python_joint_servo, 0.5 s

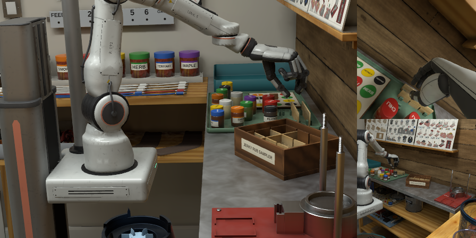R joints -32 1 118 -84 31 83, 632 251 93, 35 -1 -94, 94 4 35, 17, tips 21 47 177, 33 85 178, 9 85 178, -14 58 93, -31 55 85. Torso joints 368. Base. Camera 410 -1591 509, -8 96 -26, 100 7 -4
arm.servo_j([-0.566, 0.023, 2.066, -1.472, 0.547, 1.453])
arm.gripper.move(0.017)
arm.move_thumb(0.021, 0.047, 0.177)
arm.move_index(0.033, 0.085, 0.178)
arm.move_middle(0.009, 0.085, 0.178)
arm.move_ring(-0.014, 0.058, 0.093)
arm.move_little(-0.031, 0.055, 0.085)
torso.move(0.368)
base.move(0.000, 0.000, 0.000)

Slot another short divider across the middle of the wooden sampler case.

arm.servo_j([-0.563, 0.031, 2.078, -1.515, 0.533, 1.510])
arm.move_index(0.033, 0.084, 0.178)
arm.move_little(-0.030, 0.055, 0.085)
